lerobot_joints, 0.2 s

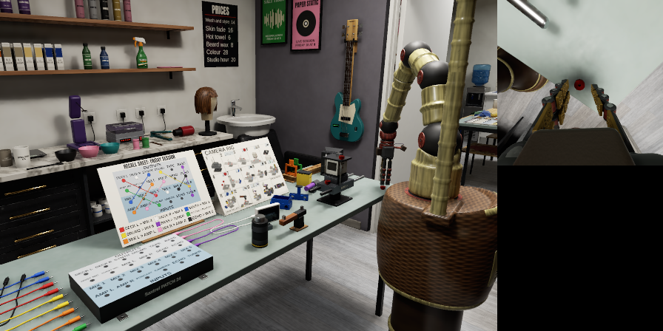R joints 55 24 35 88 0 33 -89, 360 -462 55, 0 0 -100, 56 -83 0, 46. Torso joints 242. Base. Camera -240 1340 629, 61 -74 -27, -77 -64 -1
{"j1.pos": 54.6, "j2.pos": 23.7, "j3.pos": 35.1, "j4.pos": 88.2, "j5.pos": 0.3, "j6.pos": 32.8, "j7.pos": -88.5, "grip.pos": 35, "t1.pos": 241.9, "forward.pos": 0.0, "left.pos": 0.0, "turn_left.pos": 0.0}

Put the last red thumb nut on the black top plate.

{"j1.pos": 54.5, "j2.pos": 24.1, "j3.pos": 35.3, "j4.pos": 88.0, "j5.pos": 0.2, "j6.pos": 32.5, "j7.pos": -89.9, "grip.pos": 35, "t1.pos": 241.9, "forward.pos": -0.1, "left.pos": -0.2, "turn_left.pos": 0.0}
